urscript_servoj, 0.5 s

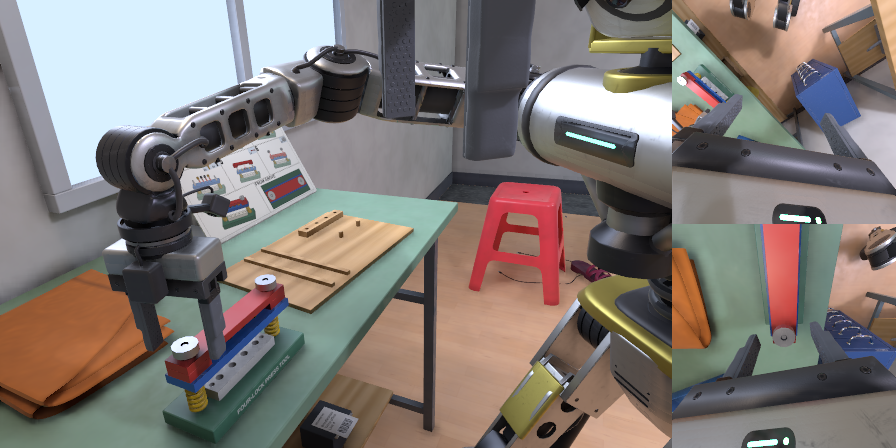R joints 103 3 -113 50 -66 82 160, 564 -37 118, 0 0 -100, -89 45 0, 70. L joints 153 37 -118 95 138 -101 50, 361 180 382, 0 0 -100, 0 100 0, 110. Torso joints 330. Base. Camera 462 421 424, -16 -91 -38, -98 20 -7
servoj([1.7905, 0.0490, -1.9727, 0.8787, -1.1494, 1.4257, 2.7918]) # right
rq_move(92) # right
servoj([2.6677, 0.6440, -2.0639, 1.6592, 2.4113, -1.7630, 0.8770]) # left
rq_move(0) # left
set_torso([0.330])
set_base([0.000, 0.000, 0.0000])

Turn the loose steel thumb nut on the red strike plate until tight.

servoj([1.9008, 0.0232, -1.9192, 0.7907, -1.1018, 1.5761, 2.7482]) # right
